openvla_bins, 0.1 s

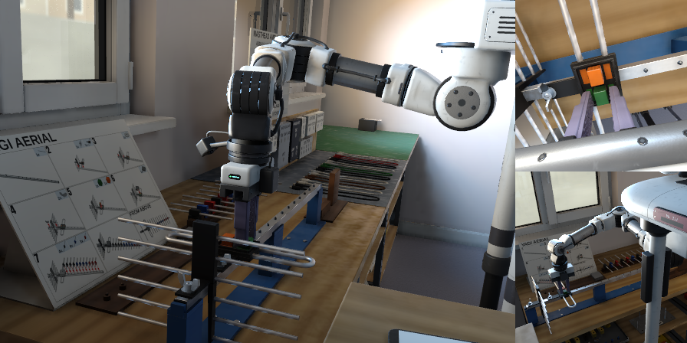R -19 101 810, -5 97 22, 34 -19 92, 23. Base. Camera 410, 6 -98 -21

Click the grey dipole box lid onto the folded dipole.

128 122 127 128 128 128 69 128 128 128
